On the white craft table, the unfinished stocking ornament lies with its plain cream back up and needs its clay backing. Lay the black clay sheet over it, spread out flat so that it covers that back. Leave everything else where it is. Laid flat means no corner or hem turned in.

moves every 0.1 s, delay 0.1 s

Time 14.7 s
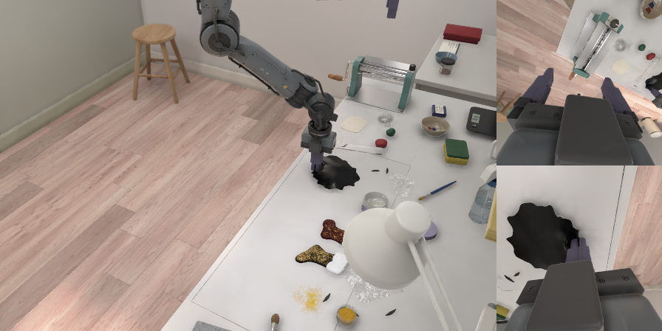C538 R552724530501600500408501540003e483611527 L626646651500600500478500402094e541605648

hold
hold
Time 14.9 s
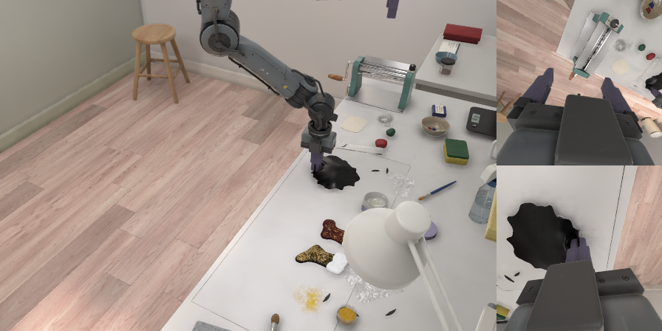C538 R553724530501600500408501540009e483611527 L626646651500600500478500402094e541605648

hold
hold
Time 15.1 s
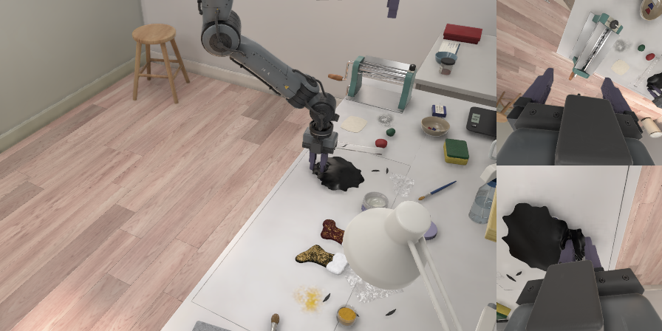C538 R554724530502600500408502540022e483611527 L627646651500600500478500402094e541605648

R495502502
R495497502500500501520
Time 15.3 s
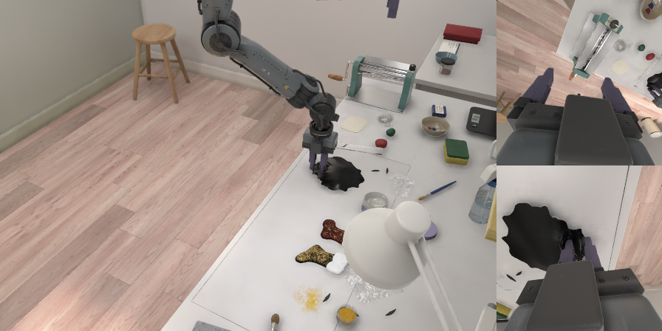C538 R554724530502600500408502540022e483611527 L627646651500600500478500402094e541605648

R495487502
R496477502500500500540
